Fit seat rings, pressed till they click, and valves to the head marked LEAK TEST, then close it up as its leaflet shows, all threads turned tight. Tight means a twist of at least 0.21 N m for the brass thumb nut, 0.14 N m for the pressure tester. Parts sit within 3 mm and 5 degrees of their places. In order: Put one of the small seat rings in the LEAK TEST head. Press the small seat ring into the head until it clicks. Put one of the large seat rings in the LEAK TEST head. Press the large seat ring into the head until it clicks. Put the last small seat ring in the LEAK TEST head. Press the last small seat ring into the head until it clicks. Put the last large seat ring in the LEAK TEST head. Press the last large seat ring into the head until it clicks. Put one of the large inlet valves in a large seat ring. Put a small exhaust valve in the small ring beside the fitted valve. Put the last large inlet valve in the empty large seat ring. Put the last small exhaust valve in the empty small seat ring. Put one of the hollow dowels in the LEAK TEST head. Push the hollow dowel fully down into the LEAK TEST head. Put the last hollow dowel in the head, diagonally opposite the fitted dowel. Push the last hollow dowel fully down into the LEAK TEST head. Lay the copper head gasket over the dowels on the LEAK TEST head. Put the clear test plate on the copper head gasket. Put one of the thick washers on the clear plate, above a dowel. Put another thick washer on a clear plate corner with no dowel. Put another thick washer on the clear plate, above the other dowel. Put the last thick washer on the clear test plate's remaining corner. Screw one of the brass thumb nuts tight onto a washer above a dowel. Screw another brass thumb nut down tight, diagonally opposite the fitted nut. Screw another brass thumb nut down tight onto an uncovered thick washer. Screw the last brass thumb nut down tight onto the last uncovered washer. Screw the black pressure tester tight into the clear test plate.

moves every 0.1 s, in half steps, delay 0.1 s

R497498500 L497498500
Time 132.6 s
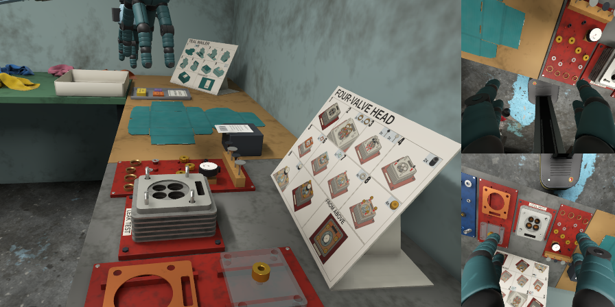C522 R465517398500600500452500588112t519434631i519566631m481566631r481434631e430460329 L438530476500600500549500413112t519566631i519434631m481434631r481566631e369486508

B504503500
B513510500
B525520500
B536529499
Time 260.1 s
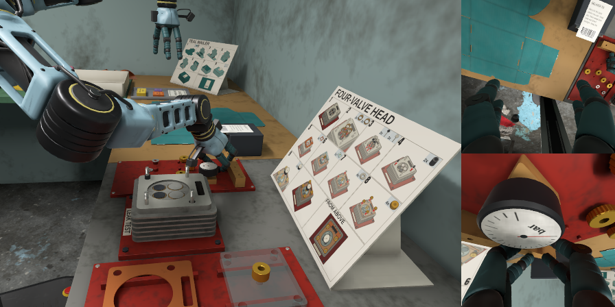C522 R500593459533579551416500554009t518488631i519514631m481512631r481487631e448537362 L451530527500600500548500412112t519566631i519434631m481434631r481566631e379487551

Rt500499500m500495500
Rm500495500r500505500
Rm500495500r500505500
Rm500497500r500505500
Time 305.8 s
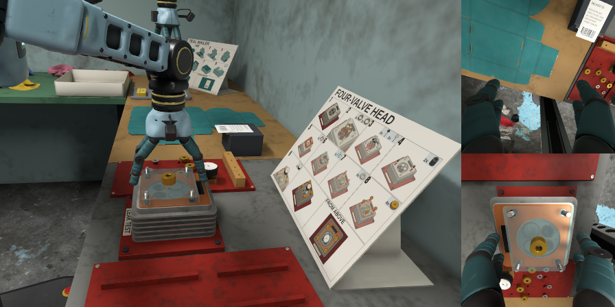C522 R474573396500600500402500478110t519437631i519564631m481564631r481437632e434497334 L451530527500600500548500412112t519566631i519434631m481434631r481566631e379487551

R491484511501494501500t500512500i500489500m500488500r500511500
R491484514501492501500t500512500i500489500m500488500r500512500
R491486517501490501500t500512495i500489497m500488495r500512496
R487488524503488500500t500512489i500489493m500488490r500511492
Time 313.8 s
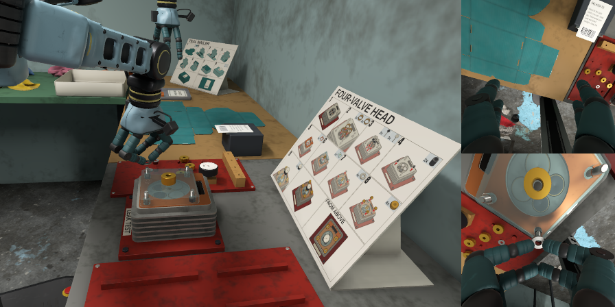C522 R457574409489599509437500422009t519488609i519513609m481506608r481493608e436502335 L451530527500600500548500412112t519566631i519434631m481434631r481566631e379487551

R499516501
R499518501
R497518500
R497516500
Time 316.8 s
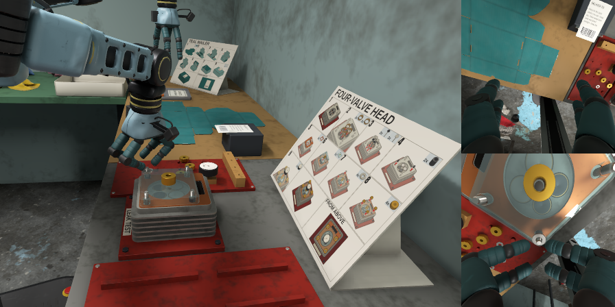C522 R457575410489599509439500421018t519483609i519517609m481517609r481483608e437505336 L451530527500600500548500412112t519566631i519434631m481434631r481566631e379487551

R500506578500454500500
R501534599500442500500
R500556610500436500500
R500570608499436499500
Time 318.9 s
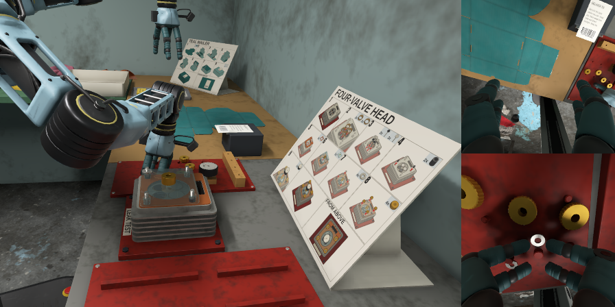C522 R458601441486599500498500400018t519483609i519517609m481517609r481483609e447542367 L451530527500600500548500412112t519566631i519434631m481434631r481566631e379487551

hold
hold
Rt500505500i500495500m500495500r500505500
hold
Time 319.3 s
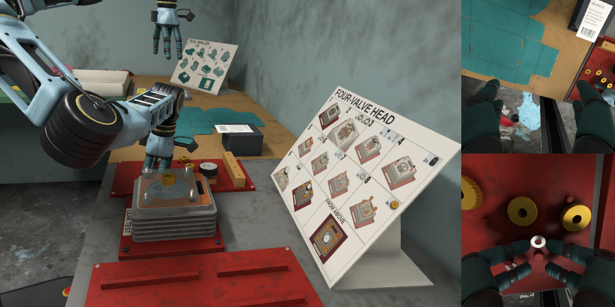C522 R458601441486599500498500400017t519484609i519517609m481517609r481484609e447542367 L450530527500600500548500412112t519566631i519434631m481434631r481566631e379487551

Rt500505500m500495500r500505500
Rt500505500i500495500m500495500r500505500
Rt500500501i500500501m500495500r500505500
Rm500495500r500505500
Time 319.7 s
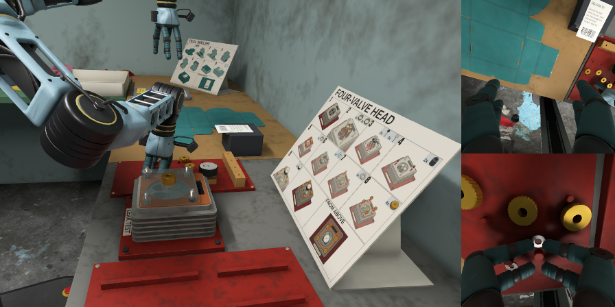C522 R458601441486599500498500400009t519488610i519513610m481511609r481490609e447542367 L450530527500600500548500412112t519566631i519434631m481434631r481566631e379487551

Rm500495500r500505500
Rm500495500r500505500
Rt500502498i500497498m500499498r500501498
Rt500503498i500495497m500498497r500502497
hold
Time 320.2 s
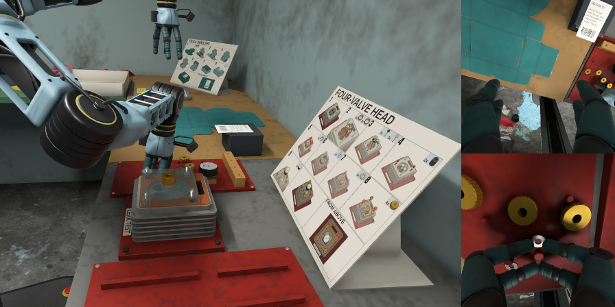C522 R458601441486599500498500400009t519488609i519513609m481507608r481494608e447542367 L450530527500600500548500412112t519566631i519434631m481434631r481566631e379487551

Rt500504499m500497498r500503498
Rt500504498
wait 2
R499480499
R502456493
R513422476
R526402455
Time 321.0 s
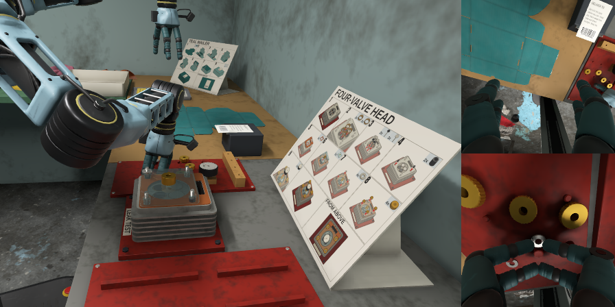C522 R458597440486599500498500400009t519488609i519513609m481506608r481494608e448540365 L451530527500600500548500412112t519566631i519434631m481434631r481566631e379487551

R543396426
R557400404
R566416387
R568434386
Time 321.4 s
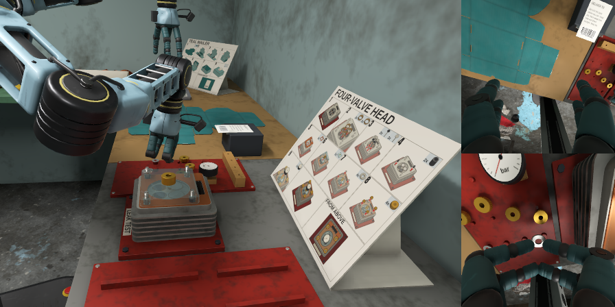C522 R466580428486599501498500400009t519488609i519513609m481506608r481494608e448528354 L450530527500600500548500412112t519566631i519434631m481434631r481566631e379487551

R559462402
R543484426
R524498458
hold
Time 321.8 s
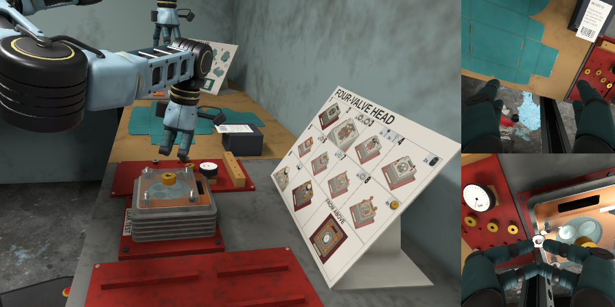C522 R476574412486599501498500400009t519488609i519513609m481506608r481494608e444519345 L451530527500600500548500412112t519566631i519434631m481434631r481566631e379487551

R502500496
hold
hold
R496504501
R496510501
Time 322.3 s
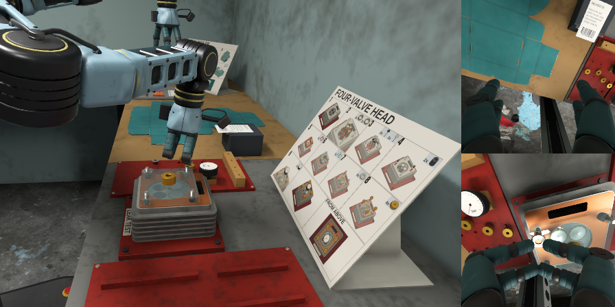C522 R477574411486599500498500400009t519488609i519513609m481506608r481494608e444519345 L451530527500600500548500412112t519566631i519434631m481434631r481566631e379487551

R496516501
R496518501
R496518501
R496516501
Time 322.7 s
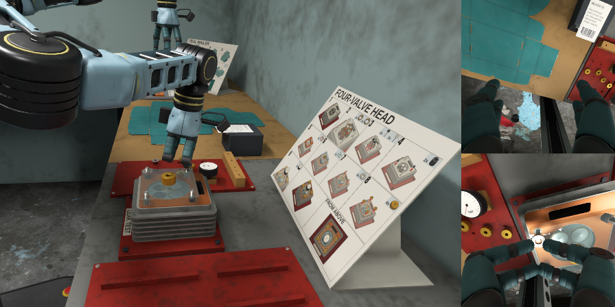C522 R476577411486599500498500400009t519488609i519513609m481506608r481494608e444520345 L451530527500600500548500412112t519566631i519434631m481434631r481566631e379487551

R497510500
R497506500
hold
hold
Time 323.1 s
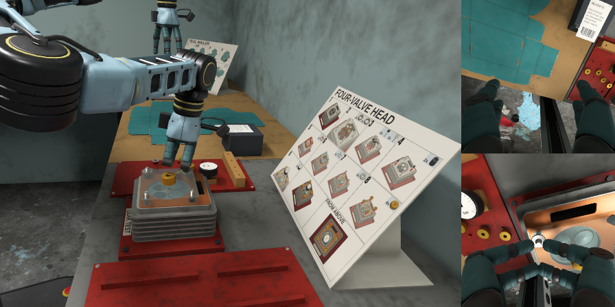C522 R476579411486599500498500400009t519488609i519513609m481506608r481494608e444521346 L451530527500600500548500412112t519566631i519434631m481434631r481566631e379487551

hold
Rt500502499i500496497m500498499r500502499
Rt500501500i500498499m500499500r500501500
Rt500499500i500501500m500501500r500499500
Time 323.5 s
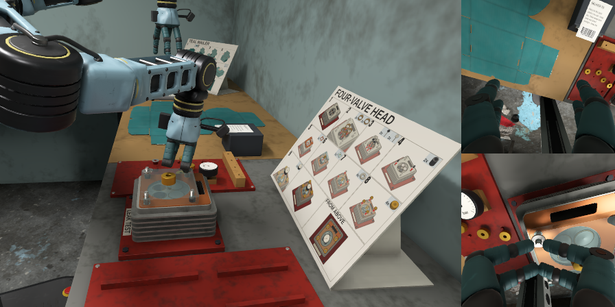C522 R476579411486599500498500400009t519488609i519513609m481507608r481494608e444521346 L451530527500600500548500412112t519566631i519434631m481434631r481566631e379487551

Rt500497500i500504500m500503500r500497500
Rt500494500i500506500m500505500r500495500
Rt500496500i500504500m500509500r500491500
Ri500501500
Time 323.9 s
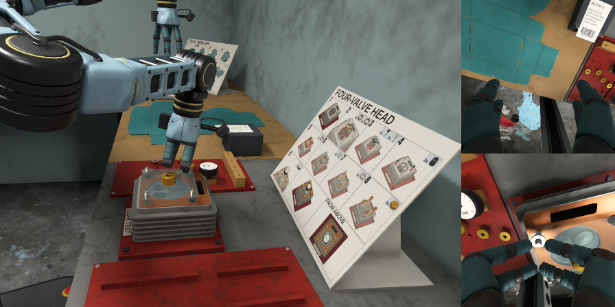C522 R476579411486599500498500400018t519483609i519517609m481511609r481489609e444521346 L451530527500600500548500412112t519566631i519434631m481434631r481566631e379487551

hold
hold
hold
R497482500
R496468504
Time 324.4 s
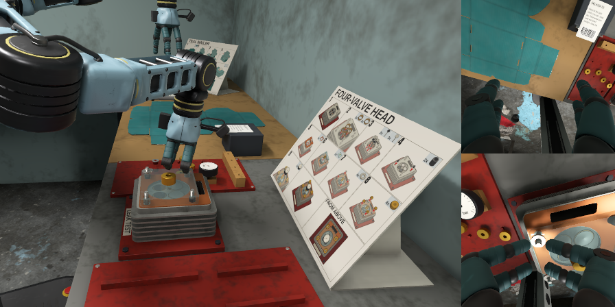C522 R476579411486599500498500400018t519483609i519517609m481517609r481484609e444520345 L451530527500600500548500412112t519566631i519434631m481434631r481566631e379487551

R485462517501494499500
R471470536500490500500
R449488563500482500500
R433506583500476500500
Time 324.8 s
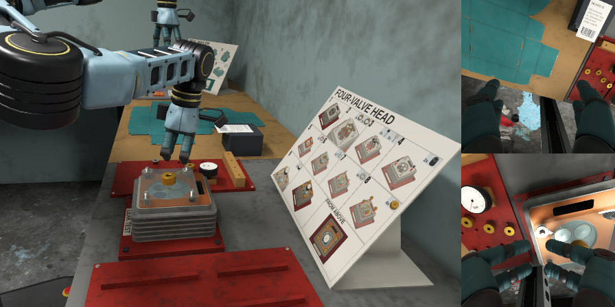C522 R474573414486599500502500400018t519483609i519517609m481517609r481484609e446522348 L451530527500600500548500412112t519566631i519434631m481434631r481566631e379487551

R421524600500472500500
R417534607500470500500
R417546607500470500500
R418554603500470500500
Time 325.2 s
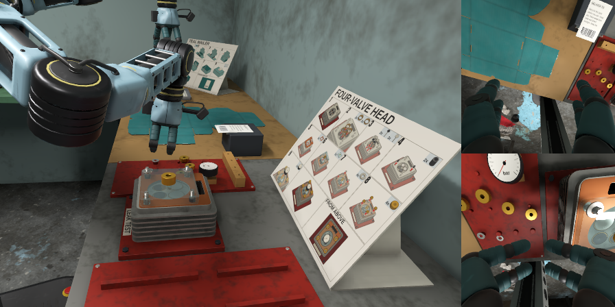C522 R461578431486599497518500402018t519483609i519517609m481517609r481484609e450533361 L451530527500600500548500412112t519566631i519434631m481434631r481566631e379487551

R424564595500472500500
R435568582501476499500
R453566558503482500500
R470558535
